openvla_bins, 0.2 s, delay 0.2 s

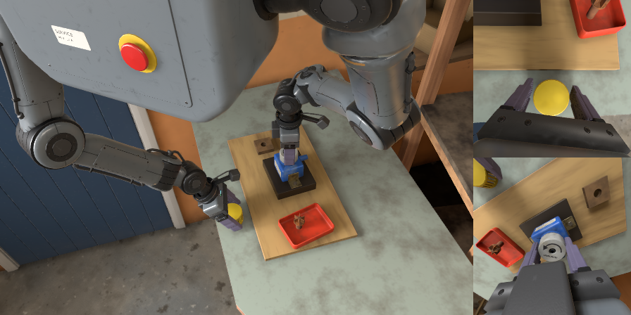R 147 -12 1159, 9 66 75, 3 -75 66, 50. L -4 160 1157, 55 53 65, 6 75 -66, 73. Base. Camera 998, -9 -66 -75

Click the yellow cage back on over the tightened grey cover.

128 128 128 135 181 188 106 128 128 128 128 128 128 198 128 128 128
